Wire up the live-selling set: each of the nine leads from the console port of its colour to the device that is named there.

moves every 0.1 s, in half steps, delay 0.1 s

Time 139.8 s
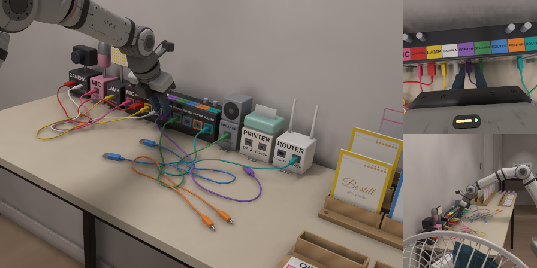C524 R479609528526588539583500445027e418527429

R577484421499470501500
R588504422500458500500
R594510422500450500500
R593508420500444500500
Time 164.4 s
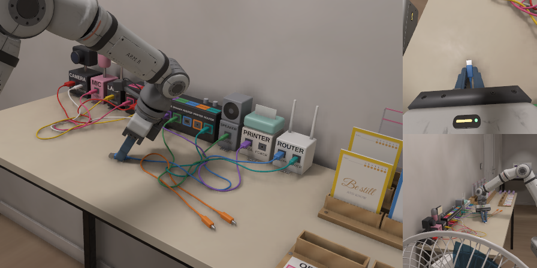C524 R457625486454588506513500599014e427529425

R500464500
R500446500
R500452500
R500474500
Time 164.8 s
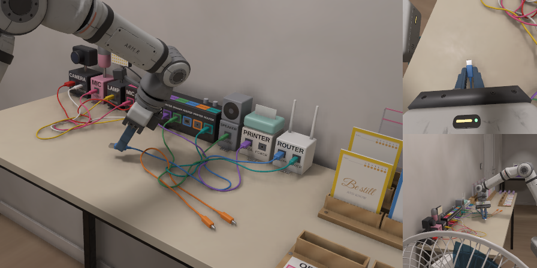C524 R457617486454589506513500599014e425527423

hold
hold
hold
R505470506500526500500
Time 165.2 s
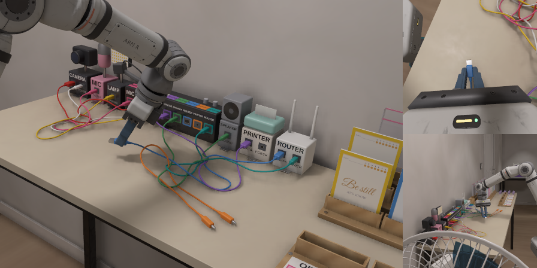C524 R457616486454588506513500599014e424527422

R513442512500552500500
R518434514501564499500
R520446517501566501500
R522456518501566501500
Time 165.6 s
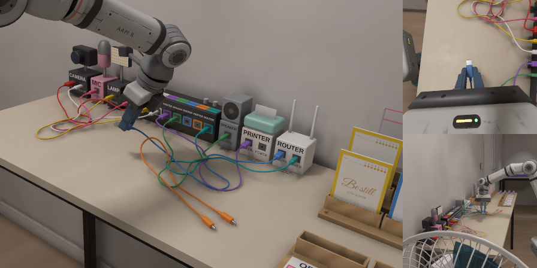C524 R460604489460588525553500585014e419523415

R523460520500566500500
R524466521500566500500
R526472523500566500500
R528480526500566500500
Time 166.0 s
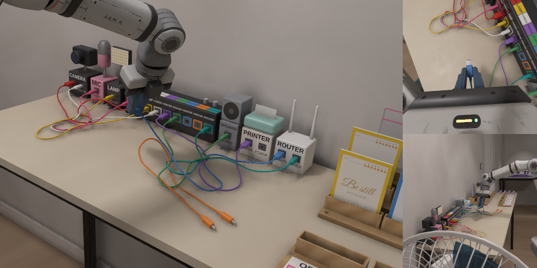C524 R466597494476588540586500550014e414520409

R531484529500566500500
R534490529500566500500
R535494530500566500500
R536502532500566500500
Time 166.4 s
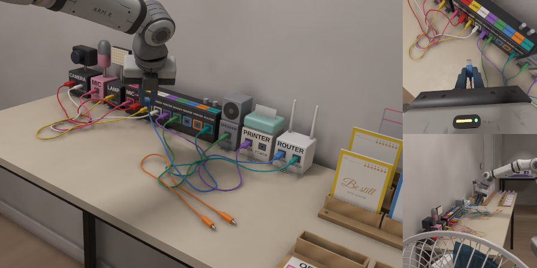C524 R472595499495588546599500510014e411519408

R538508533501566499500
R538516536501566499500
R539528538500564500500
R537554539500552500500
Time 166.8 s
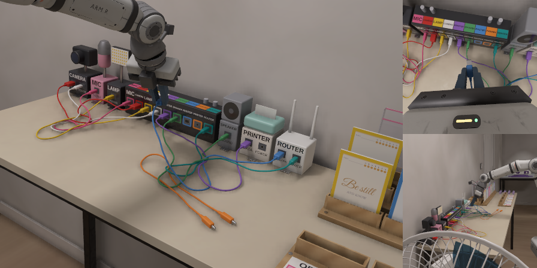C524 R481598507520589542591500458014e412521414

R533574537500534500500
R528580534501518501500
R524570533
R521548530
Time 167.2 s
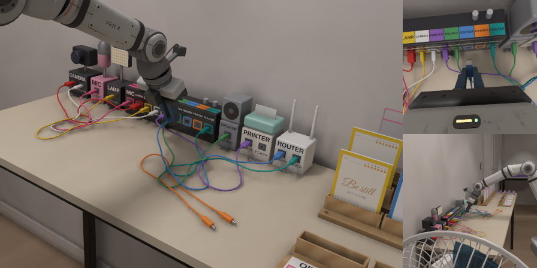C524 R487614515526589539583500444014e419526424

R520526528
R512510516
R504502507
hold
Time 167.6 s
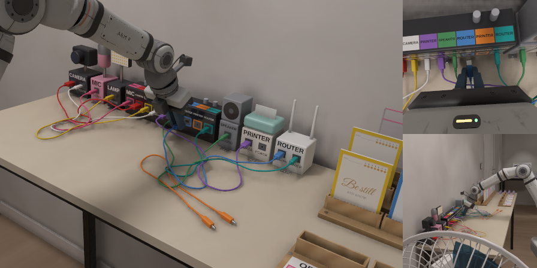C524 R490617519526588539583500444014e422529428

hold
hold
R501500501
R504500507
R506500510
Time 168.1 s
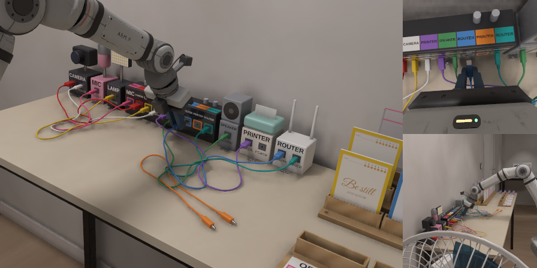C524 R490617520526588539583501444014e423529429

R506500510
R506498510
R505500509
R507500507
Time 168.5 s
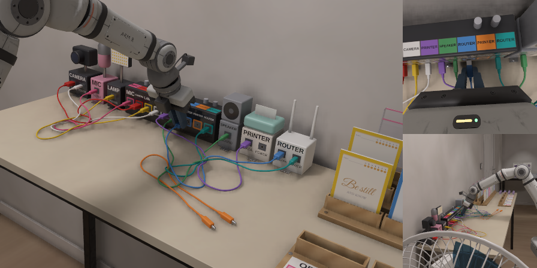C524 R491617522526589539583501444014e424530431

R508500509
R508500512
R508500512
R508500512
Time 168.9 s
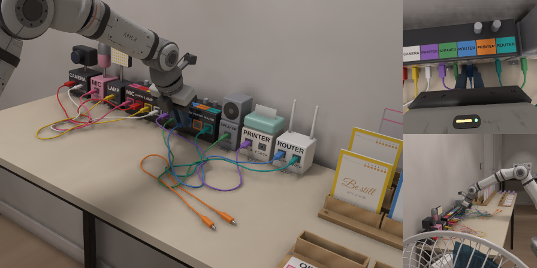C524 R492617523525589538583501444014e425531432

R510500515
R512500516
R510500515
R512500516
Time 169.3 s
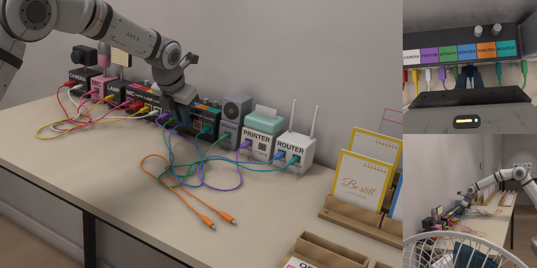C524 R493617524525589538583501444014e426533434

hold
R510500515
R506500510
R505500506
R503500503
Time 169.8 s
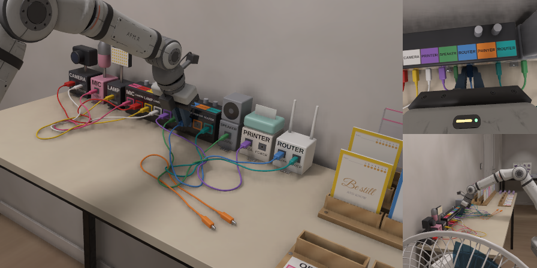C524 R493617524525589538583501444014e426532433

R499500499
R497500497
hold
hold
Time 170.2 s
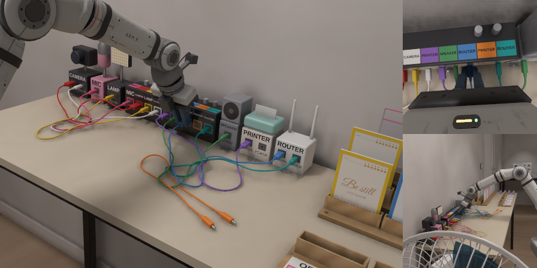C524 R493617524526588539583500444014e425532432

hold
R497500497499500499510
R497500497499500499508
hold
hold
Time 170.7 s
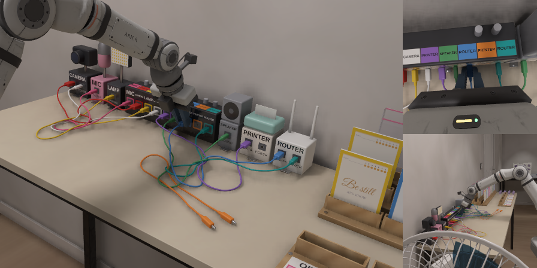C524 R493617524527588539583500444020e425531432

hold
hold
R498484491
R493458477
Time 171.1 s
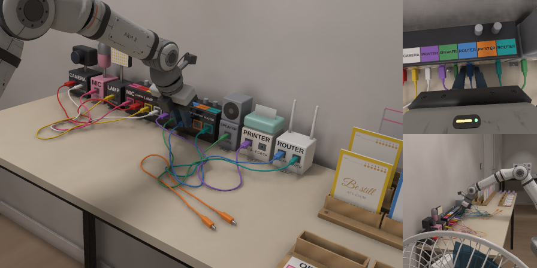C524 R493616523527588538583500444022e424531432

R495442449500504500503
R505444415500512500500
R519464392500528500500
R530486383501548501500
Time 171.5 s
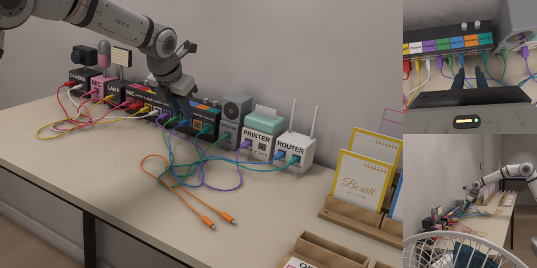C524 R494606507530588536577500436025e418524420

R537502385500560500500
R536508390499566501500
R533506399500568500500
R531506406500568500500
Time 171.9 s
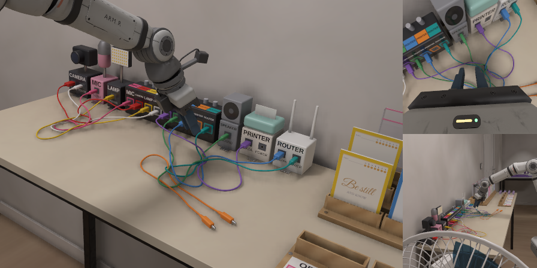C524 R500606487541588522546501411025e415521413

R530506407499566499500
R529506410499566499500
R528504408500568500500
R530504407500568500500
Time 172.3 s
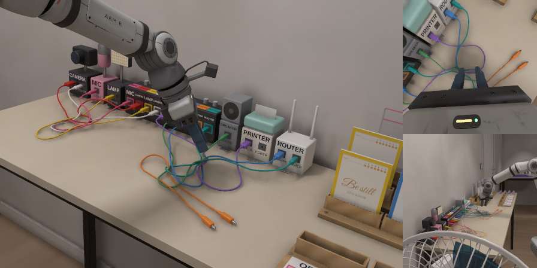C524 R507608465547588497493501400025e415520409

R531506403499566501500
R533508399499566501500
R533512399499560499500
R530520404499552499500
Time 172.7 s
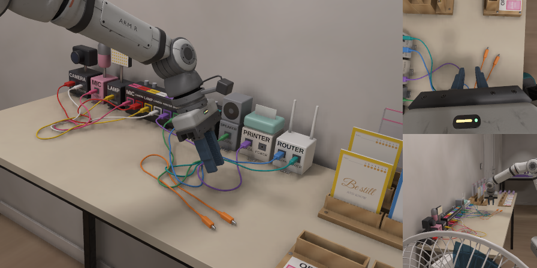C524 R514609444540588476448500414025e420521409

R525530419500538500500
R520540442500524500500
R512532465499512499500
R504516486
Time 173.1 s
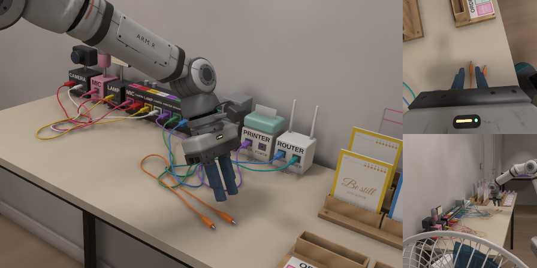C524 R518616431535588469432500426025e424523408

hold
hold
hold
hold
R501520501501510501497
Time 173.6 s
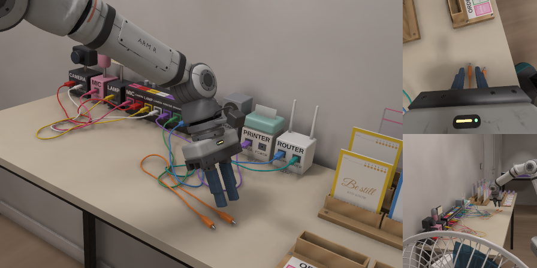C524 R518617430535588468432500427025e425523408

R501542501503518503500
R501546501500514503500
R500532500
R500516500
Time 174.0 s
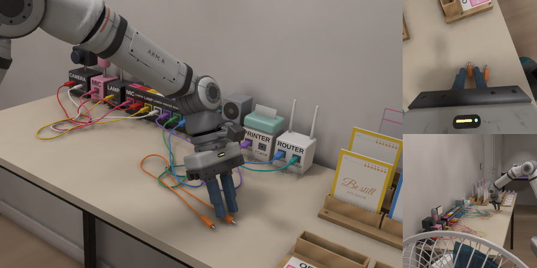C524 R518625431531589465426500433022e430526411

hold
hold
R500500500501500499478
hold
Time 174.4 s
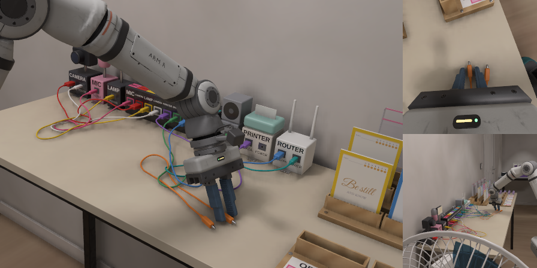C524 R518626430531589466426500433022e431526411

hold
hold
hold
hold
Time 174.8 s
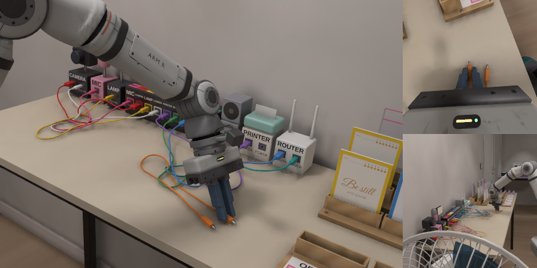C524 R518626430531589466426500433010e430526411

R500498500
R500488500
R500474500
R500456500
R499446499
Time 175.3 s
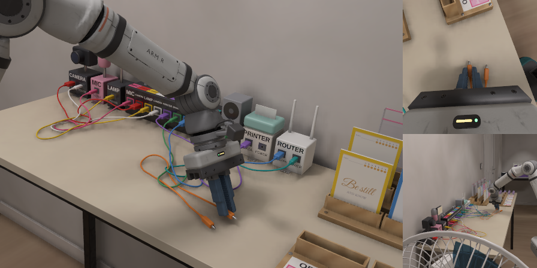C524 R518621431531589466426500433010e429525410

R500460500
hold
R500500500
hold
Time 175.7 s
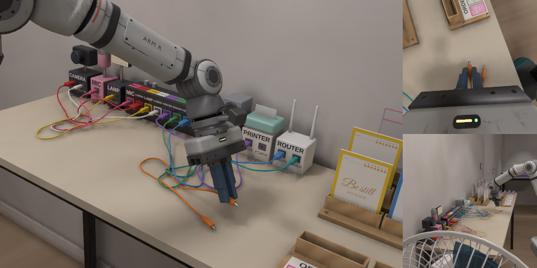C524 R518616431531589466426500433010e427524409

hold
hold
R492466521500486500500
R483430544499468501500
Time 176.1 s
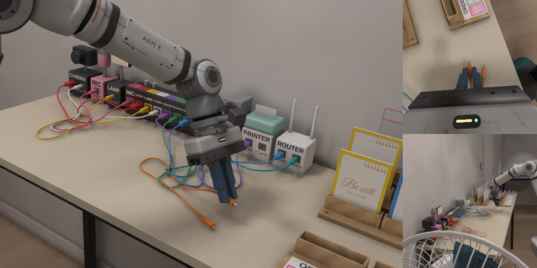C524 R517614432532589467428500430010e425523408

R475410562500452500500
R474416574500442500500
R470432580500438500500
R468450585500436500500
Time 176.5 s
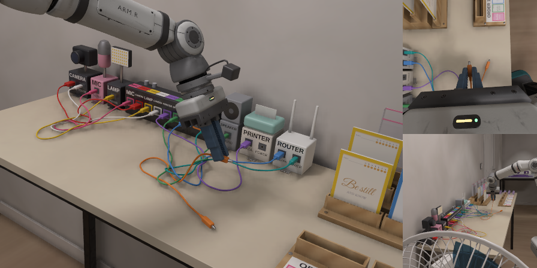C524 R512596447543589482461500408010e414519405

R468470587500434500500
R468484587500434500500
R468494587500436500500
R468498587500436500500
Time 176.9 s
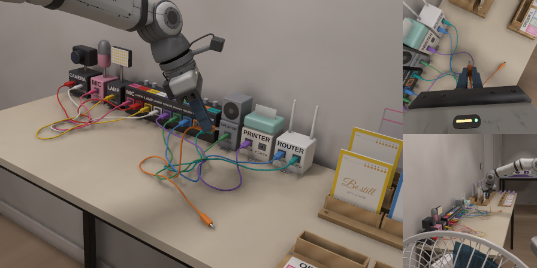C524 R505592465547588503508499400010e409518404

R466500589501434501500
R466502592501434501500
R465502596501436499500
R464506601501436499500
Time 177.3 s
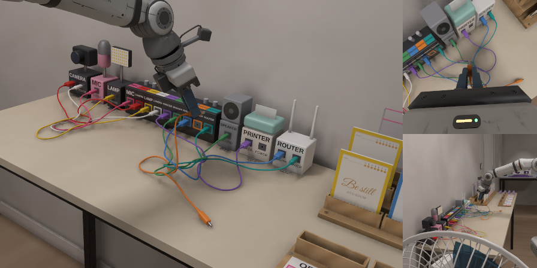C524 R498592485540588524553500415010e410519407

R467522604500438500500
R475546605501444501500
R488572583501460501500
R504588555500478500500
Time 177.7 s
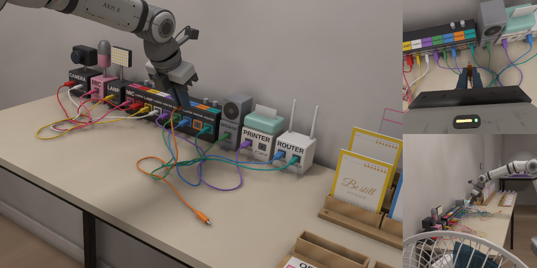C524 R492601506527588538581500441010e417523417

R513584536
R518570529
R520546528
R518526527
